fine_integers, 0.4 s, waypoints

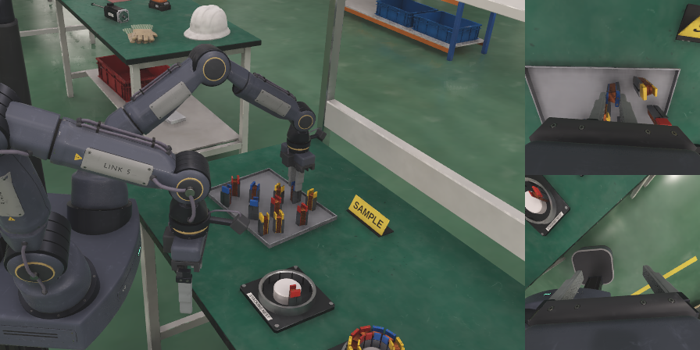R 361 -260 266, 0 0 -100, 0 -100 0, 110. L 560 433 64, 0 0 -100, 58 -81 0, 23. Base. Camera 501 -1064 980, -2 86 -51, 100 5 4
36112,-26030,26621,31411,1,-33,11000,55983,43291,6425,29903,9595,-23,2298,0,0,0

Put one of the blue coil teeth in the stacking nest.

36107,-26031,26623,31419,1,-50,11000,55919,42090,14271,29977,9332,-37,0,4,-5,0
